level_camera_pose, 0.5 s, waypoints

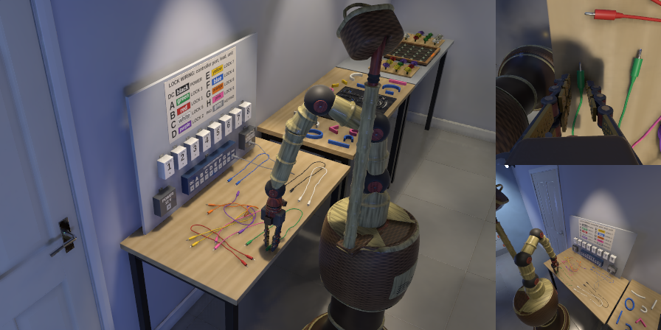R 112 1429 1628, -3 100 -4, -85 0 53, 25. Base. Camera 1453, 1 54 84, 100 -1 0
R528857657497600496415500553025 B500500500

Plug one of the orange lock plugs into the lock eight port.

R522833666499600500437500578065
